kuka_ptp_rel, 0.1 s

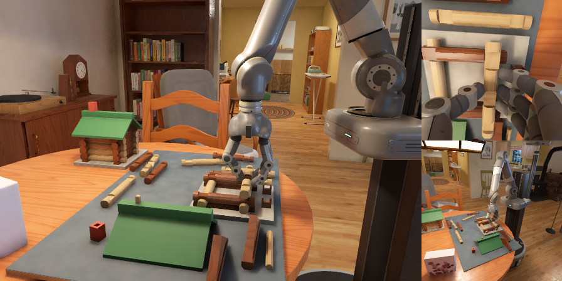R joints 21 22 32 136 -33 33 -143, 416 59 92, -2 0 -100, -97 24 2, 17, tips 0 -23 175, 30 18 177, 0 17 178, -30 18 177. Torso joints 732. Base. Camera 566 832 404, -6 -96 -27, -100 5 2

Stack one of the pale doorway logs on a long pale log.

PTP_REL {A1 -0.45, A2 0.56, A3 -0.55, A4 0.02, A5 -0.49, A6 -0.65, A7 0.70}
GRIP(2.6)
